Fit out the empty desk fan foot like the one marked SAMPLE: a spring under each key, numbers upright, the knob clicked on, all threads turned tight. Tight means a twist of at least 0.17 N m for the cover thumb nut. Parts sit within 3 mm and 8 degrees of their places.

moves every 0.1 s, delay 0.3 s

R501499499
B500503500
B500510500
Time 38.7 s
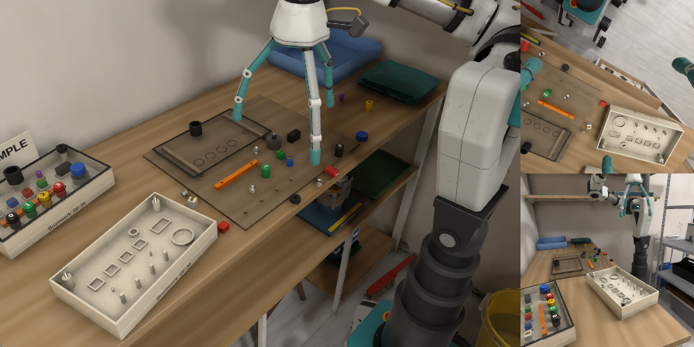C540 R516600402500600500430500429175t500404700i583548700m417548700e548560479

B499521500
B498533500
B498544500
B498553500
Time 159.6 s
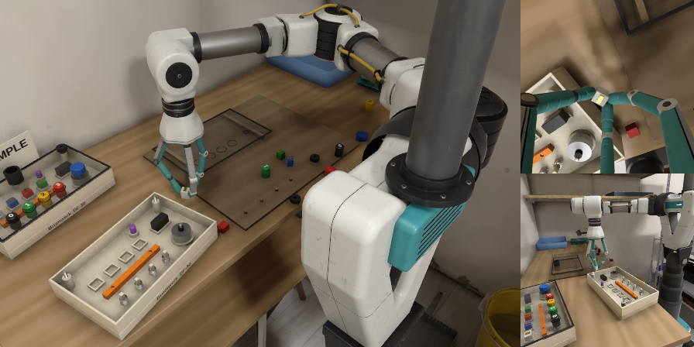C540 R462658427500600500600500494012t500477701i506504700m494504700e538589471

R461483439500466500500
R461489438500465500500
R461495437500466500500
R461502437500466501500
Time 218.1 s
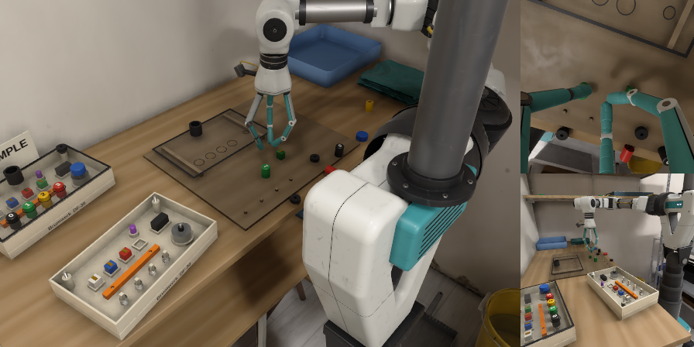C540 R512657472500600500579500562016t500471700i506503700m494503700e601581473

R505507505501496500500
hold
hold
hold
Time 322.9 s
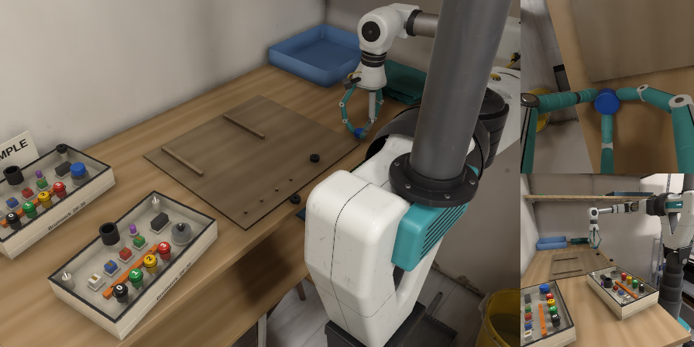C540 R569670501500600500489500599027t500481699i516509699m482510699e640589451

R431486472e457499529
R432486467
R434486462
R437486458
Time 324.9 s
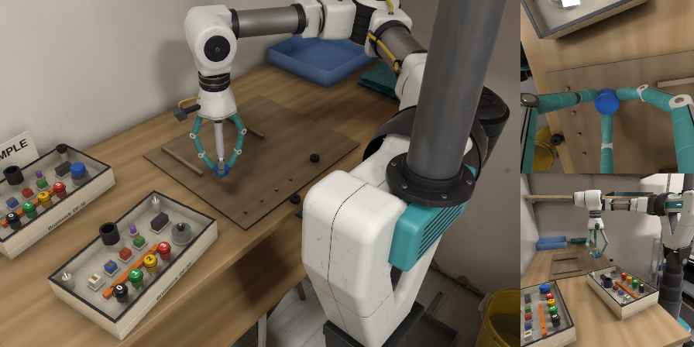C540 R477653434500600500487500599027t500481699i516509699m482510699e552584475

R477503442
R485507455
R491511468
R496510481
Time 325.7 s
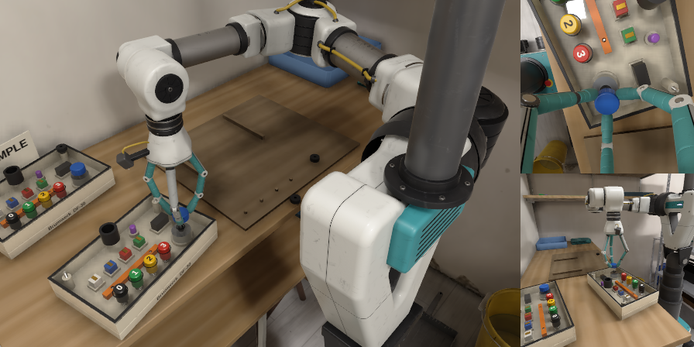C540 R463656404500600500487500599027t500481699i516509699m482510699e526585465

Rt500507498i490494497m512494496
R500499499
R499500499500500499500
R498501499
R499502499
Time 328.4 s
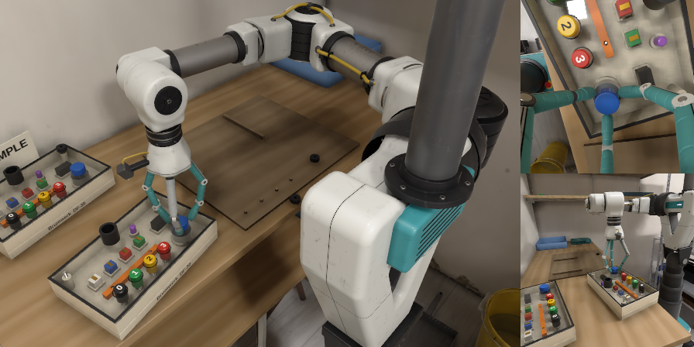C540 R462660404501600500487500599036t500476699i521512700m479513699e526588465

R500498498
R500495498
R501492498
R501490499e502492501
R501489499501500501500
R501490499
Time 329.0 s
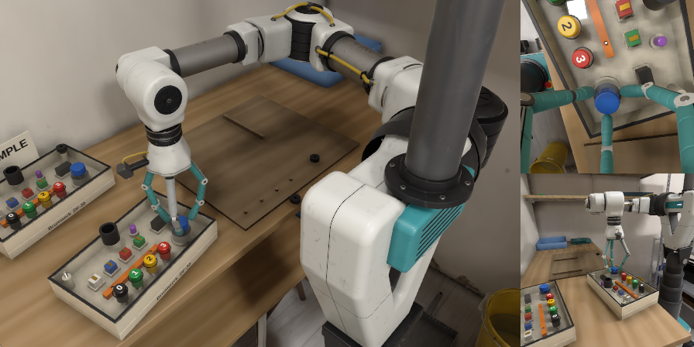C540 R462659404501600500487500599038t500475699i522512700m478512699e526587465

hold
hold
hold
hold
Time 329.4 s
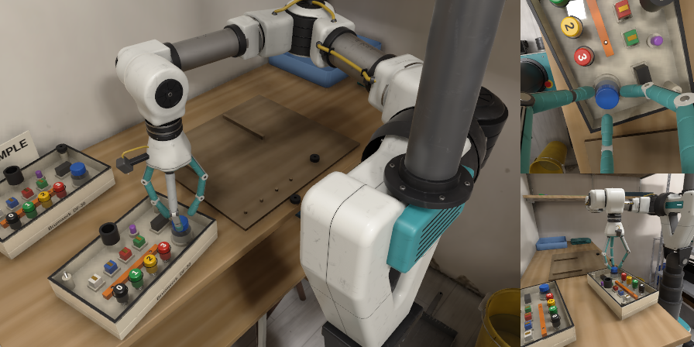C540 R463656404500600500487500599038t500475699i522512700m478512699e526584465

Rt500504501i495497500m504498500
hold
Rt500504500i495497500m504498500
Rt500506500i495497500m504498500
Rt500506500i495498500m504498500
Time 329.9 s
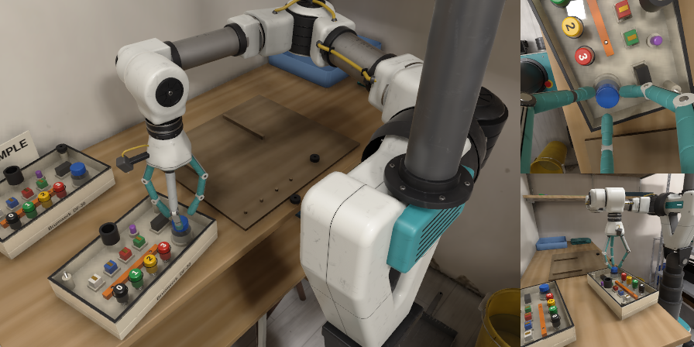C540 R463656404500600500487500599031t500478700i519510700m481511699e526584465

Rt500505500i495498500m504497500
Rt500506500i495497500m504497500
Rt500506500i495497500m504497500
Rt500506500i495497500m504498500
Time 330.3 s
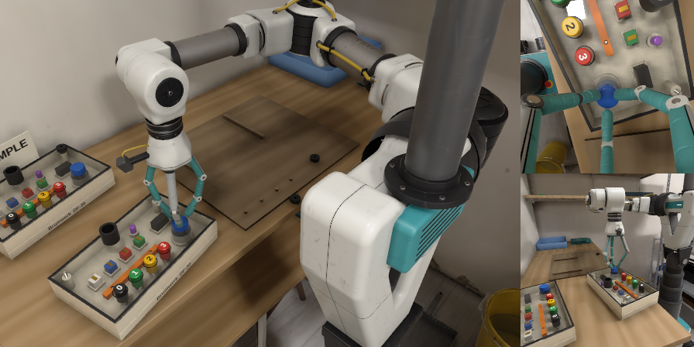C540 R463656404500600500487500599019t500485700i513508700m486508699e526584465

Rt500506500i495497500m504498500
Rt500506500i495497500m504498500
Rt500505500i495497500m504498500
Rm504498500
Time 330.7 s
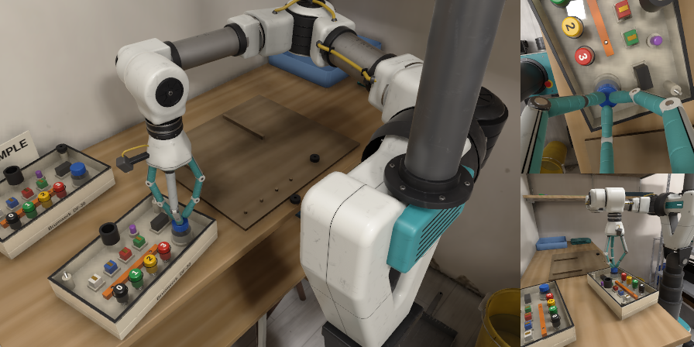C540 R463656404500600500487500599005t500493700i507504700m490505699e526584465

R500501499m505497500
R500504499t500504499i496497498m502499499
R500507499t500507497i492495496m506497497
R500509498
R500511499t500516493i481488491m517490492
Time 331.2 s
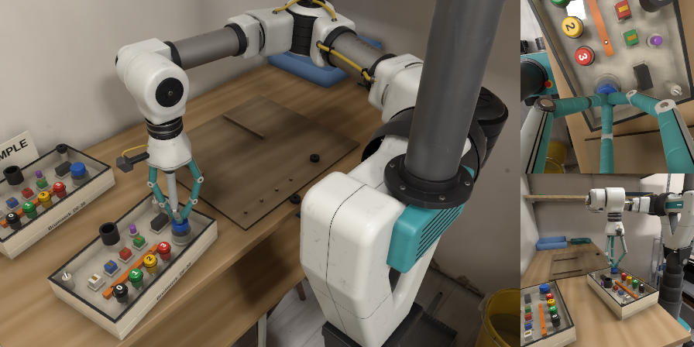C540 R463656404500600500486500599000t500495701i505503701m494504700e526584465

R501513499t500524489i469481484m529483485
R501514499t500528486i465478479m533480480
R501514499i465478480m533481481
Rt500527487
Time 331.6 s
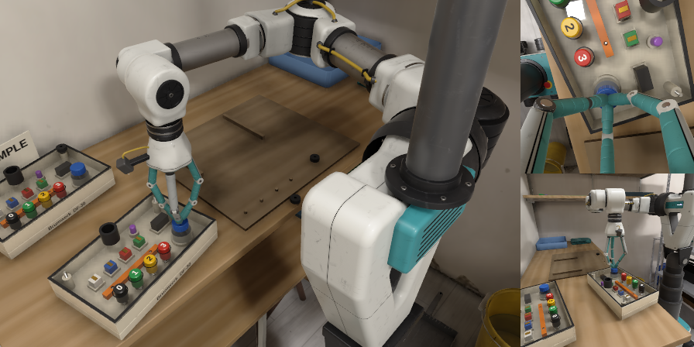C540 R462657404499600500487499599000t500497699i504504699m495503699e526585465

hold
hold
R502511499
R502507499
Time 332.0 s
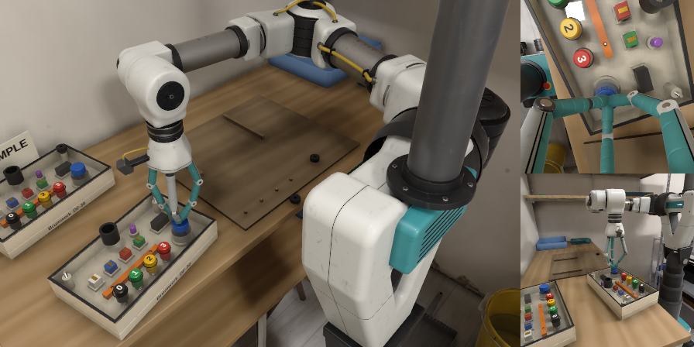C540 R462657404499600500487499599000t500498698i503504698m495503698e526585465

R502502499
R502497499
R502491499
R502485499
R501484498
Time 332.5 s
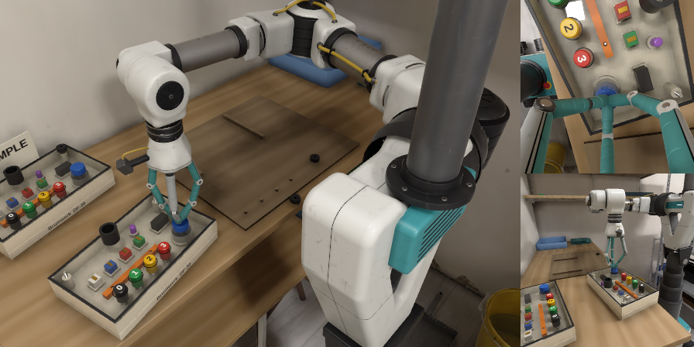C540 R462657404499600500487499599000t500498698i503504699m496503698e526585465

hold
R500495498
hold
hold
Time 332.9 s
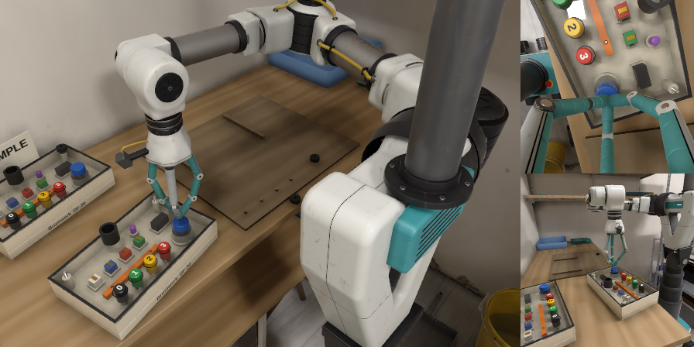C540 R463653404500600500487500599000t500498698i503504699m495503698e526583465

R508494503500496500500t500523490i470480483m528483485
R517491508501492500500t500512493i481487489m518489490
R531490516501488501500t500493499i502499497m499501498
R542494522501486501500t500480501i516508500m485509501
R552498528501484501500t500480502i517510501m484511502
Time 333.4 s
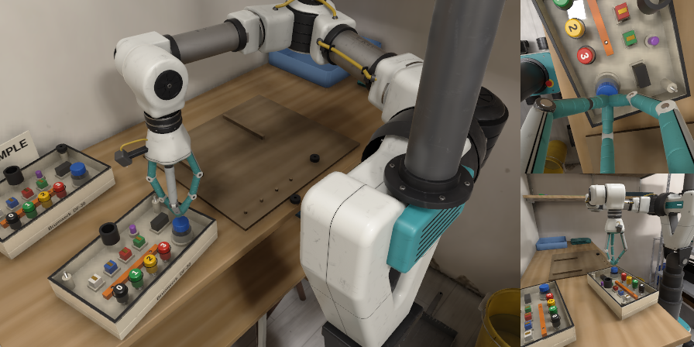C540 R463652405500600500485500599000t500498698i503504699m495503699e528582466

R558502532502483501500m487508502
R561505533502482501500t500496501i505503501e575503522
R562508533502482501500m499500500
R562510533502481501500t500501500
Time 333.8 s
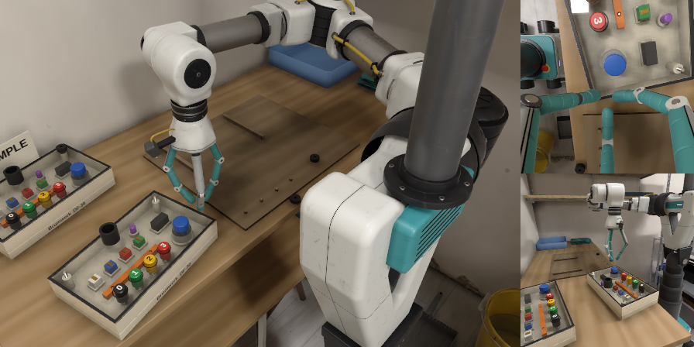C540 R477650412498600501470498595031t500477699i518511699m481512699e545583473

R562511533503481500500i500499500
R561513533503482500500m501499500
R560514532503482500500t500501500i499499500
R555517529503484500500
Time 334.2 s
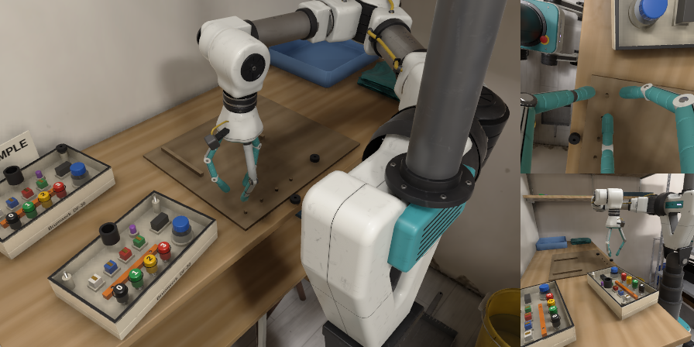C540 R496653423495600503451495587036t500476700i520513700m479513700e571585478

R548518525502485500500
R535520518502488500500
R523520511502491500500
R512515505502494500500
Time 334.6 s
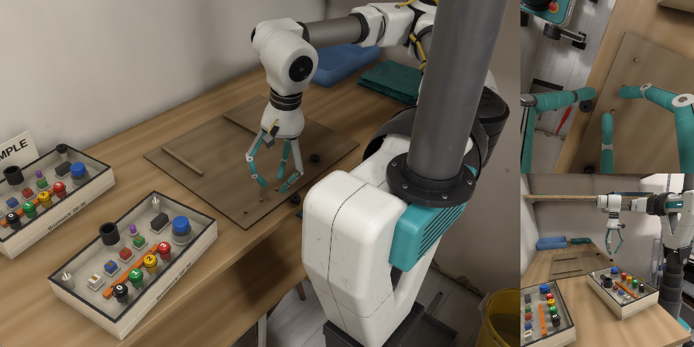C540 R515658433494600505435492576033t500477700i520512700m480512700e598588475

hold
hold
hold
hold
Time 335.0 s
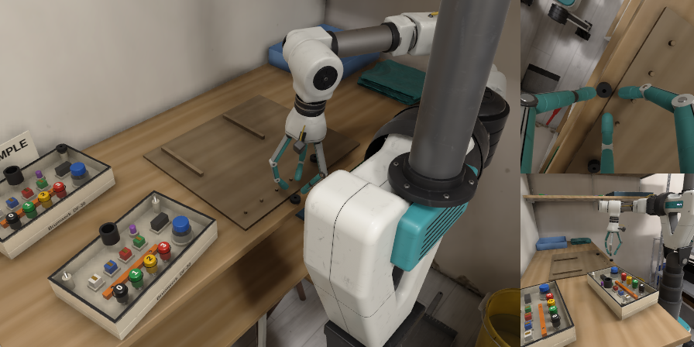C540 R523664437493600506428491569033t500477700i520512700m480512700e607590472

R500505498
R500511498499500499500
R500518497
R500521498
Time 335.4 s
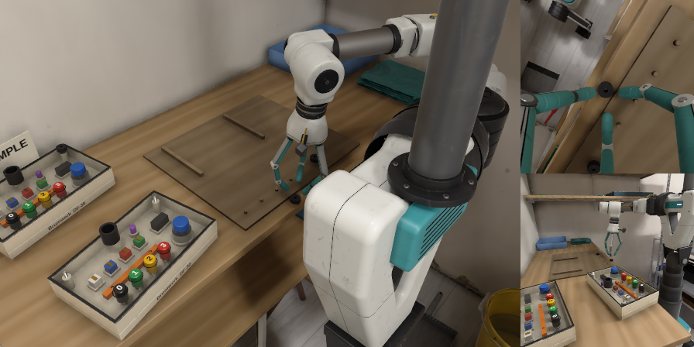C540 R523665437493600507427490568033t500477700i520512700m480512700e607590471

R499519498
R500515499
R500509498
hold
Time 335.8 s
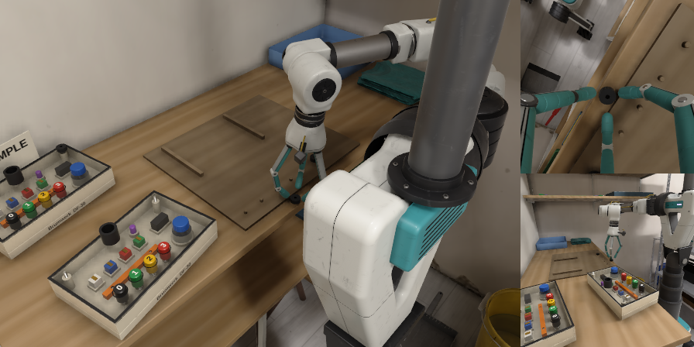C540 R523671437494600505427492568033t500477700i520512700m480512700e607593472

hold
hold
hold
Rt500506500i495497500m504497500
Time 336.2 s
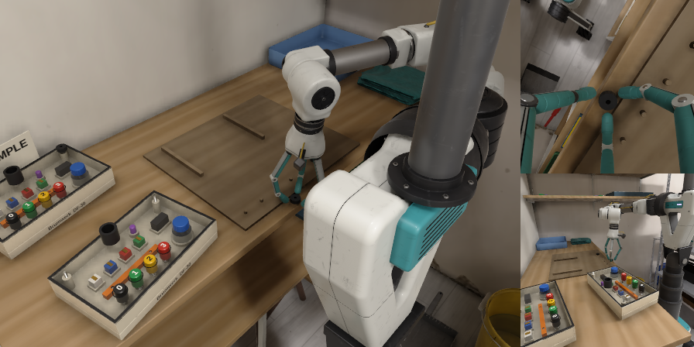C540 R523673437494600506427492568033t500477700i520512700m480512700e607593472

hold
Rt500506500i495497500m504497500
Rt500506500i495497500m505498500
Rt500506500i495497500m505498500
Rt500502499i497498499m503499499
Rt500505497i491494496m508495496
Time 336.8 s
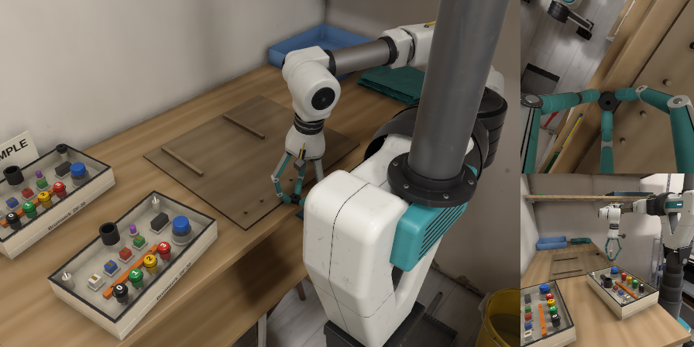C540 R523673437494600505427492568022t500484700i515509700m484509700e607593472

Rt500507497i489493495m509494496
R499494498i490494496e502495499
R498483497
R489473492501498500500m508496497
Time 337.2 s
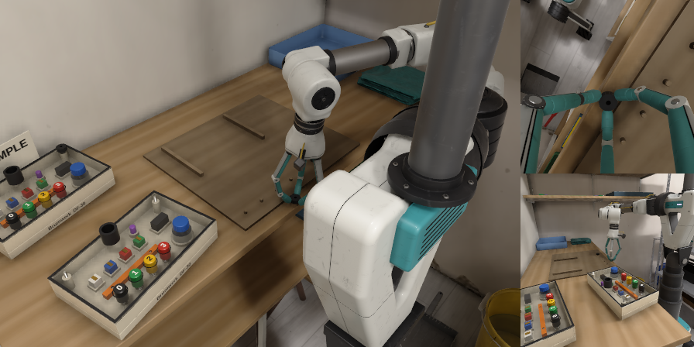C540 R523673437494600505427492568019t500485699i514508700m485508699e607593472

R476468484501496500500
R461469475500494500500
R449472469500493500500e428490514
R443475464500493500500e418489510
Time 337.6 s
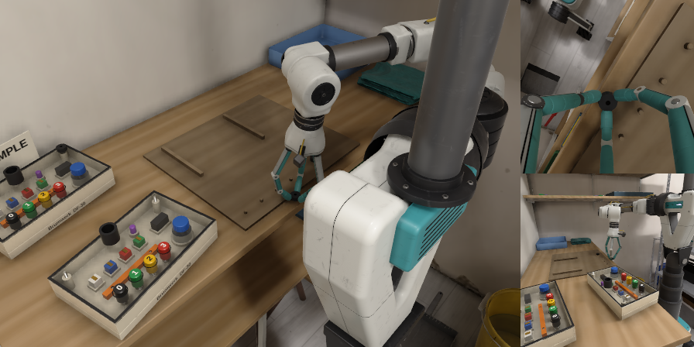C540 R522668436494600506427491568019t500485699i513508700m485508699e602591473

R440478461500492500500e413488503
R439480460500492500500
R438482460500491500500
R438484460500491500500
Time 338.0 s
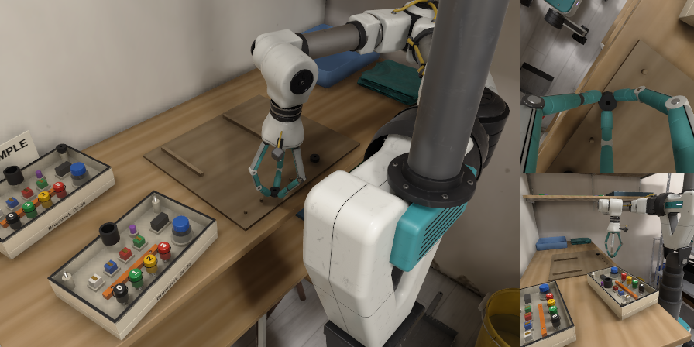C540 R506660427493600505422492562019t500485699i513508700m485508699e576587478

R438486460500490500500
R438487460500490501500
R438488460500490501500e435491474
R438489460500490501500
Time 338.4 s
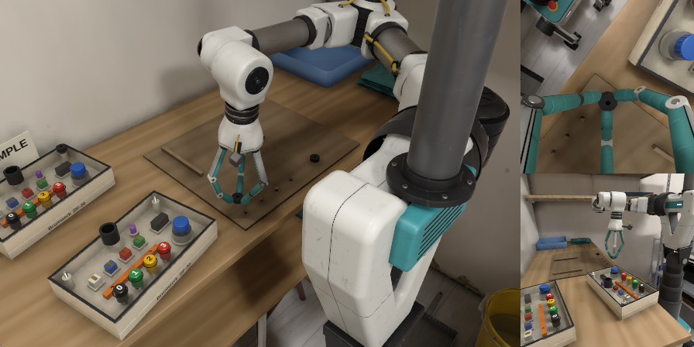C540 R486655415494600505416492554019t500485699i513508700m485508699e549585474

R437490460500490501500
R437491459500490501500
R437492459500490501500
R437494459500490501500
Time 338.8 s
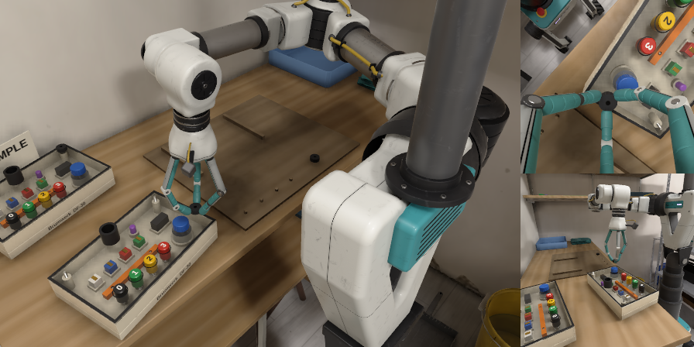C540 R466651404493600504411492545019t500485699i513508700m485508699e526582465

R437495460500491501500t500506498m509497497
R437497460500491501500
R438499460500492501500
R441503462500492501500
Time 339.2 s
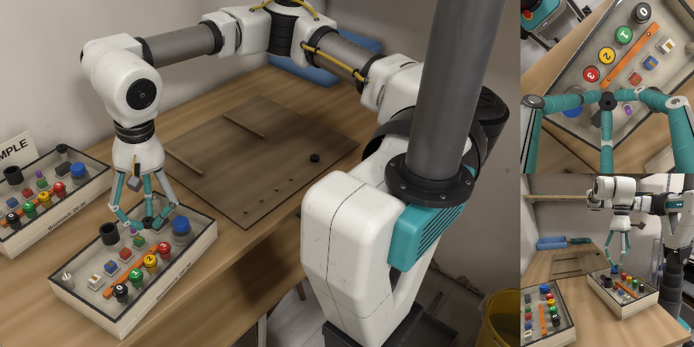C540 R445649391493600503406493534019t500485699i513508700m485508699e508581452

R446507465500493501500
R457513472500493501500
R471519481
R484519489500496502500
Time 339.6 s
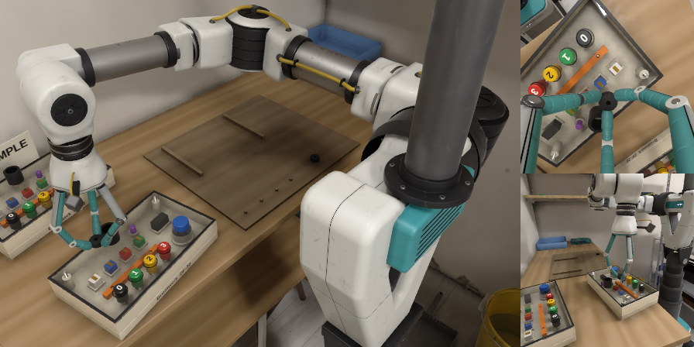C540 R425649379493600502404493526019t500486699i514508700m486508699e494581436

R493513495
Ri490495496m508496498
hold
hold
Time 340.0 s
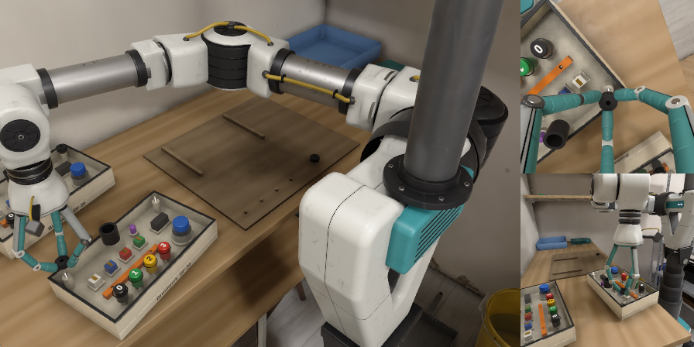C540 R415655374493600502402493520019t500486699i514508700m486508699e490584429

hold
hold
R502500499
hold
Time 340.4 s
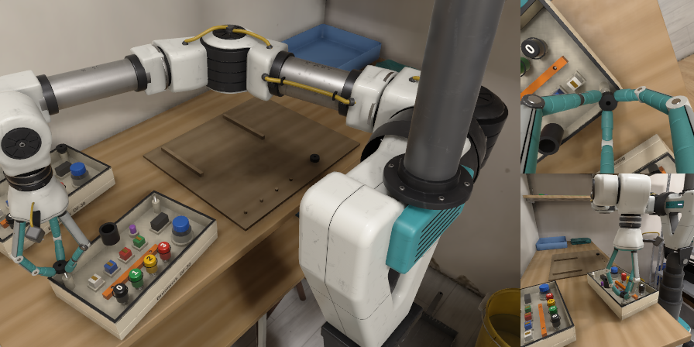C540 R415656373492600502402492520019t500486699i513508699m485508699e490585429

R502502499
R502503499
R501504499
R501505499
R500505499
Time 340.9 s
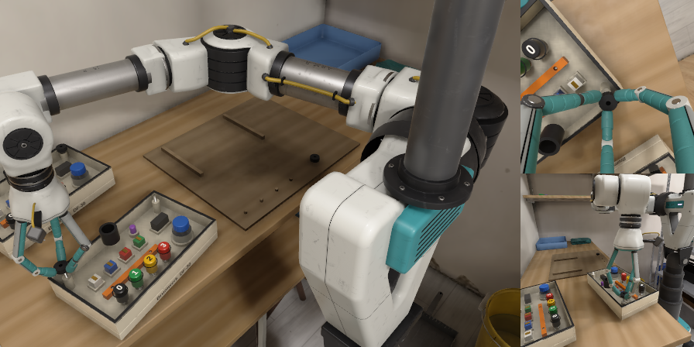C540 R415656373492600502402491520019t500486699i513508699m485508699e490585429

R500505499
R500504499
R501504499
hold
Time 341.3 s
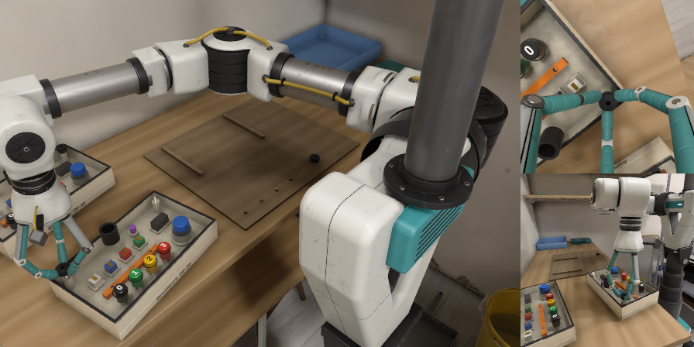C540 R415658373492600502402492520019t500486699i513509699m485508699e490586429

hold
Rt500505499m509495497
hold
hold
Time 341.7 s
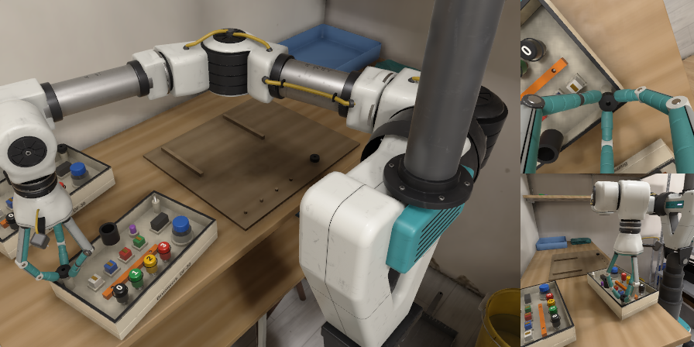C540 R415659374492600502402491520019t500486699i513509699m485509699e490587429

Rt500503499i495497498m505498498
Rt500500499i499500500m500500501
Rt500499500i501500500m499501500
Rt500498500i501501500m499501500
Rt500497500i502501500m498501499
Rt500497500i502501500m498501500
Rt500495500i504502500m497502500
Ri503501500m498501500
hold
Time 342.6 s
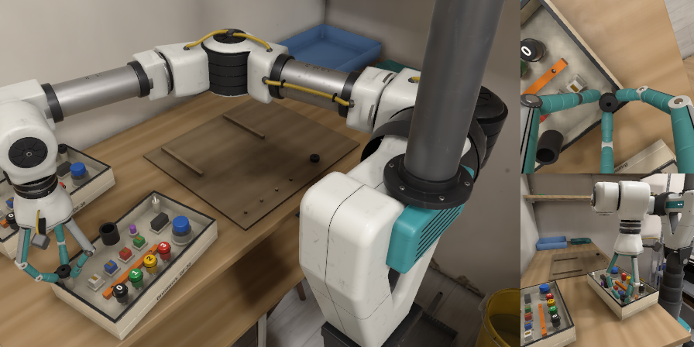C540 R415659373492600502402492520025t500482699i516510700m482510699e490587429

Rt500499501i501500500
R500499499
Rt500499500
R500498499
hold
R499498499500500497500
R497501500499500493500
R496502500499500491500
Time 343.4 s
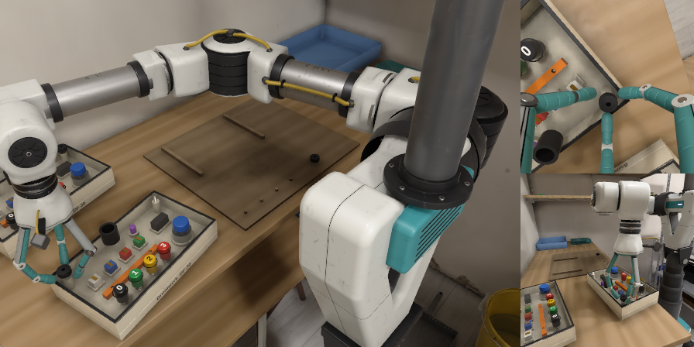C540 R415659373492600502402492520032t500478699i519512700m481511699e490587429

hold
hold
hold
hold
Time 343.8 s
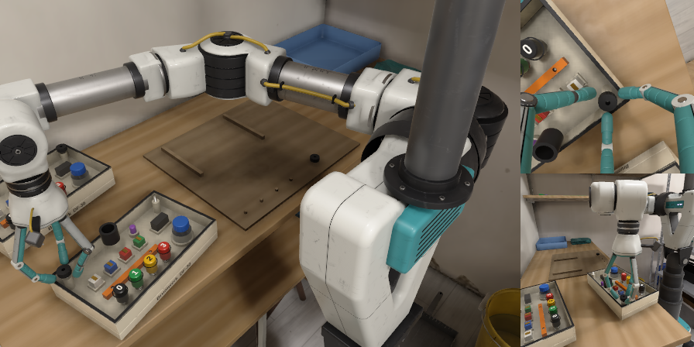C540 R415660374498600500402498520032t500477699i519512700m481511699e488587426

hold
R501500499500499500500
R501501499500496500500
R501501500500483500500
R500501500500468500500
R500500499500456500500
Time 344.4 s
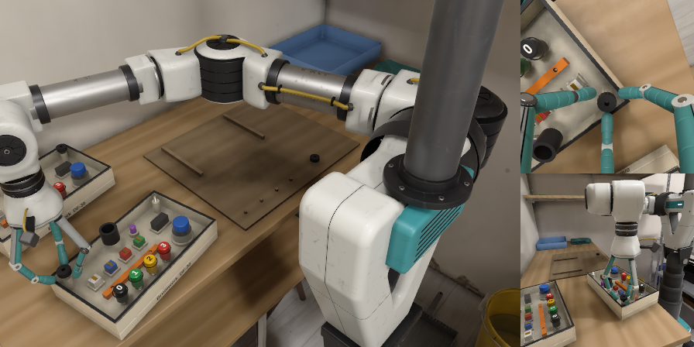C540 R415660374500600500402500519032t500477699i519512700m481511699e488588425

R500499499500453500500
R501499499500465500500
R501499499500480500500
R501499499500492500500
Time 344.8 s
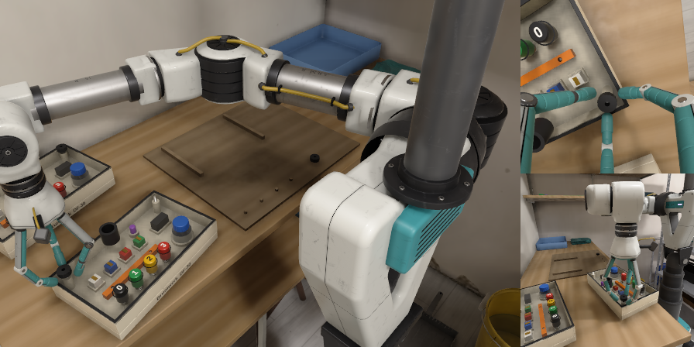C540 R415660374500600500401500486032t500477699i519512700m481511699e488588425

hold
hold
hold
Rt500504500i496497500m504498500
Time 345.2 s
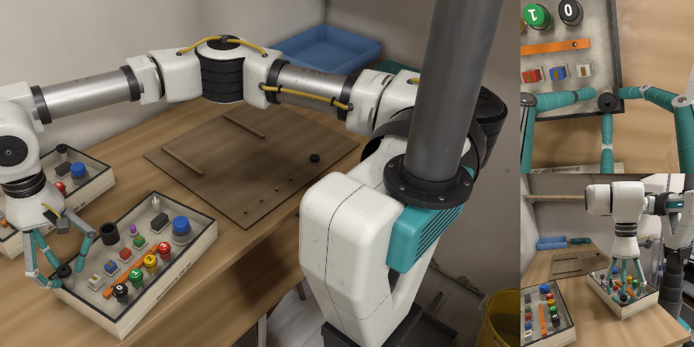C540 R415660374500600500407500463032t500477699i519512700m481511699e488588425

R500498499500501500500
Rt500504500i496497500m504498500
R500497499500502500500t500504500i496497500m504498500
R501497499500504500500t500504500i496497500m504498500
R500497499500510500500t500499500i499500500m504498500
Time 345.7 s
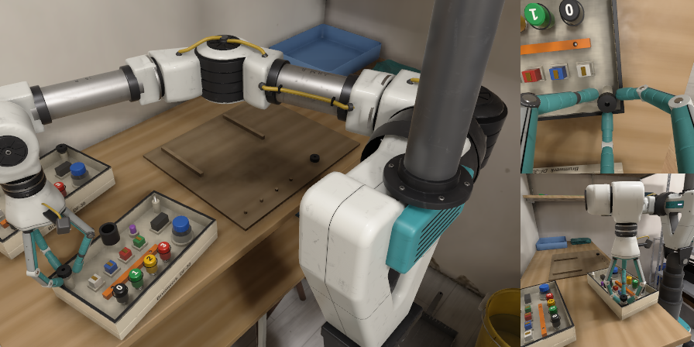C540 R415660374500600500407500463024t500481699i515509700m484509699e488588425

R500498499500527500500t500502499i496498498m503498499
R500498499500546500500t500508497i489494495m509494496
R501498499500561500500t500511497i486492495m512492495
R501498500500568500500i486494495
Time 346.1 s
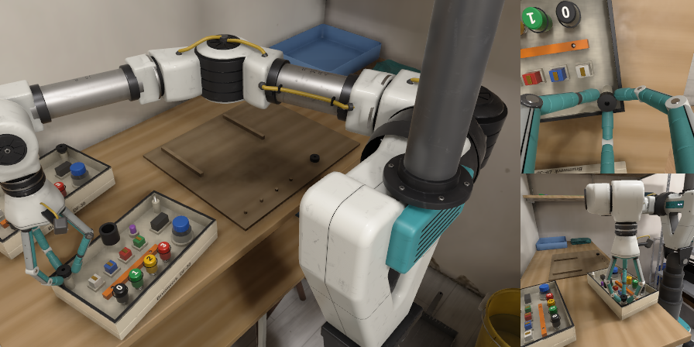C540 R415660374500600500404500473021t500482699i515508700m487508700e488587425

R501498500500570500500m512492495
R501498499501571500500i486495495m512491495
R501498499501571500500
R501498499501571500500i485496495
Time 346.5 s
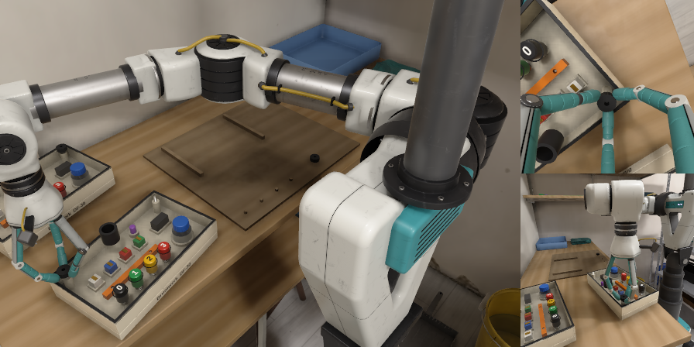C540 R415660374500600500408500540018t500484699i514506699m488509699e488587425

R501498499500571500500
R501498499500571501500
R501498499500571501500
R501498499500571500500
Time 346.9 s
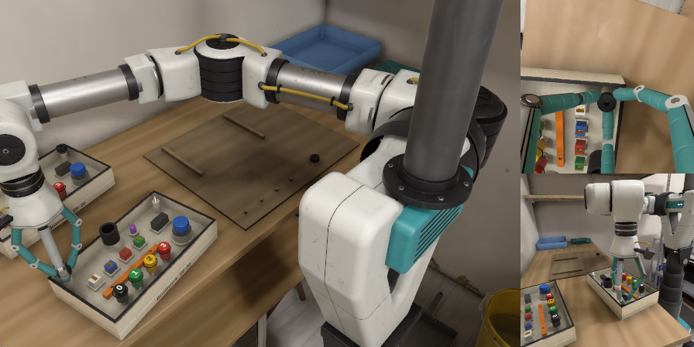C540 R415660374501600500463500593018t500484699i513507699m487509699e488587425

R501498499500571500500
R501498499500571500500
R501498499501571500500
R501498499500571500500
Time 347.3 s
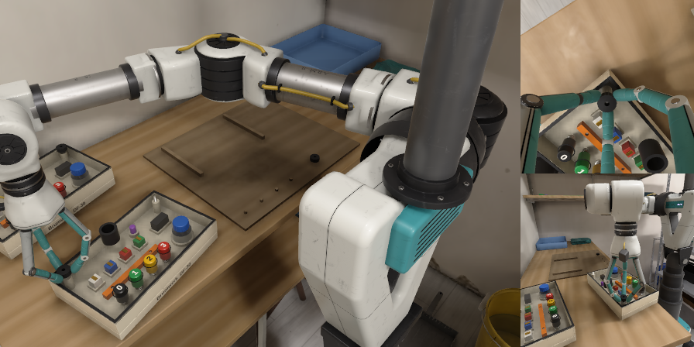C540 R415660374500600500539500592018t500485699i513507699m487509699e488587425

R500498499500571500500t500507498i486496496
R500498499500571500500
R500498499500571500500e499503499
R500498499500571500500
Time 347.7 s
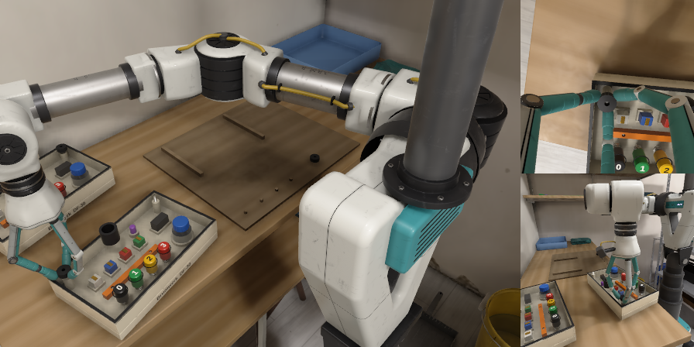C540 R415660374500600500592500538018t500485699i513507699m487509699e488587426

R500498499500571500500t500508497i484495494m513490494
R500498499500571500500t500509497i482494493m515489493
R500498499501571500500t500510497i480493493m517488493
R500498498501571500500t500511496i480493492m518487492
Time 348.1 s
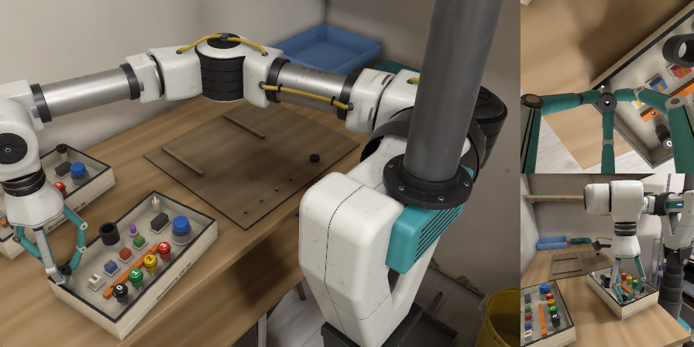C540 R415660374500600499593500462018t500485699i513508700m487509700e488587426

R500498498500571500500
R500498499500571500500
R500498499500571500500i480494493
R500498499500571500500
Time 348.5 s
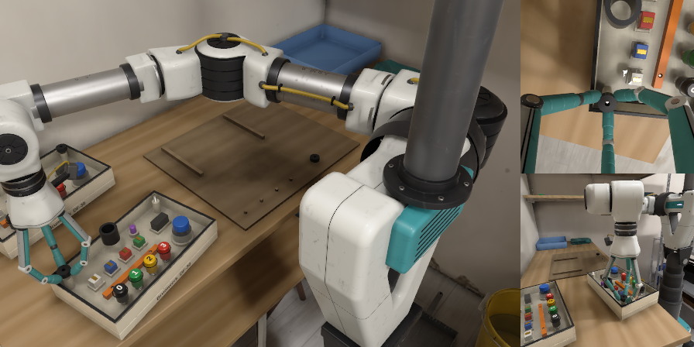C540 R415660374500600500539500408018t500485698i513508700m487509699e488587425

R499498499500571500500m517488493
R499498499500568500500
R499498499500550500500
Rt500511497m518488492
